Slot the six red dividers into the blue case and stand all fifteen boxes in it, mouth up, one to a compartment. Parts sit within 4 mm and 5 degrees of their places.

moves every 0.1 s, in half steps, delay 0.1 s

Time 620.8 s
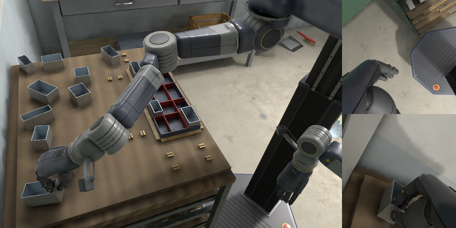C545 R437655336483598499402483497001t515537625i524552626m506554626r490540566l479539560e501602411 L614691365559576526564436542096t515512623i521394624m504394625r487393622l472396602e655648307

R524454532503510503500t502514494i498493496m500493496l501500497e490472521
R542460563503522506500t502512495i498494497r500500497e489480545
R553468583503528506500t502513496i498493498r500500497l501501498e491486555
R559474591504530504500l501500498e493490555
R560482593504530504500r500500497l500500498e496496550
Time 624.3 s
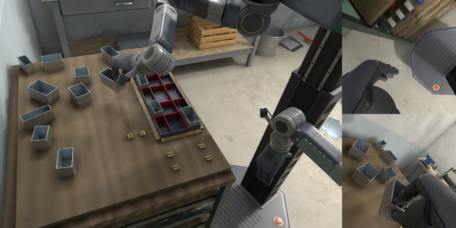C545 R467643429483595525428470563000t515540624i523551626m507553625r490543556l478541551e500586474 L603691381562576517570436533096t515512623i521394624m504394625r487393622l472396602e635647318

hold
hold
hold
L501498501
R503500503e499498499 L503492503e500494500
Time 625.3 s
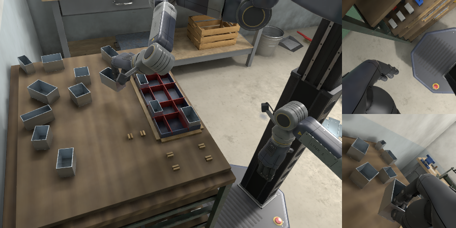C545 R467643429483595525428470563000t515540624i523551626m507553625r490543556l478541551e500584474 L603685382562576517570436533096t515512623i521394624m504394625r487393622l472396602e634642318

Re499484493 L503466500e500464500
Re500486494 L500468500e500466500
R501498501e499488496 L500474500e500474500
Re500490497 L503482500e500482500
R503496500 L503490500e500490500
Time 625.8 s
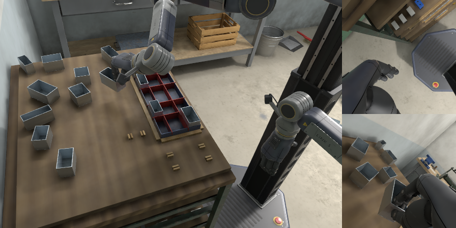C545 R466643429483595525428470563000t515540624i523551626m507553625r490543556l478541551e499580473 L603676382562576517570436533096t515512623i521394624m504394625r487393622l472396602e634633318

hold
hold
R506498503
R520498522501508501500e500484503
R539498543504516501500e499462507
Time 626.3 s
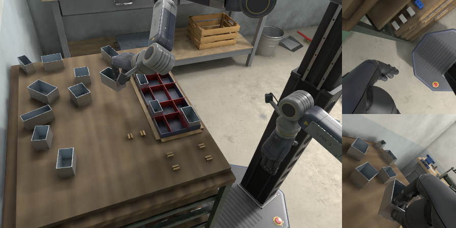C545 R467643430483595525429470564000t515540624i523551626m507553625r490543556l478541551e499579473 L603676382562576517570436533096t515512623i521394624m504394625r487393622l472396602e634632318

R552496559504520501500e503452508
R557496567504524501500e504444507
R560498570507526501500e504442501
R562498572508524500500e506450503
R560500570507524499500e509462508
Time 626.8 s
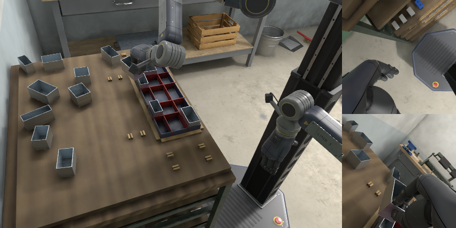C545 R482643447487594533444466575000t515540624i523551626m507553625r490543556l478541551e500566475 L603676382562576517570436533096t515512623i521394624m504394625r487393622l472396602e634632318

R560504570506526500500e510482518
R560508570506526500500e512502528
R557508567507524499500e513512535
R550512557507520499500e510514530
R539512543504516499500
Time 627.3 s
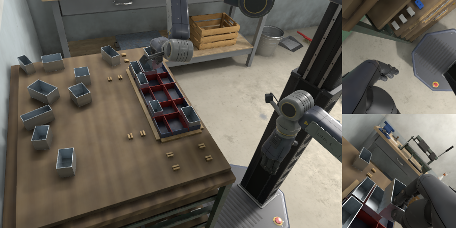C545 R498645467496592540462461584000t515540624i523551626m507553625r490543556l478541551e504562482 L603676382562576517570436533096t515512623i521394624m504394625r487393622l472396602e634632318

R520504522
R509500506
R503498500500502500500 L503500500
hold
R501500499
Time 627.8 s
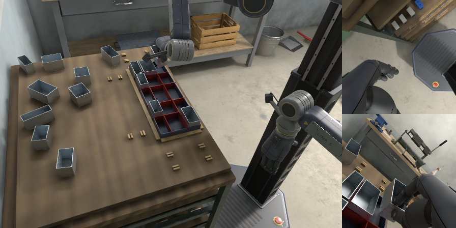C545 R502646471499591541467461586000t515540624i523551626m507553625r490543556l478541551e505564486 L603676382562576517570436533096t515512623i521394624m504394625r487393622l472396602e634632318

R500504497504502499500
R500510497507506496500
R501518499
R501524499
R503520503
